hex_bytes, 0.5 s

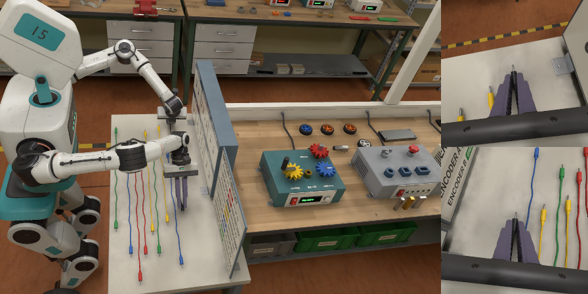R 8 1174 894, 14 82 -55, -97 1 -23, 11. L -86 1175 1387, -8 82 56, 99 -1 15, 11. Base. Camera 1204, 9 68 72, 99 -13 0

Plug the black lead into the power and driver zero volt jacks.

6BB7964C0ACE775500FFE9708554FE53377DB1AFFF800800800
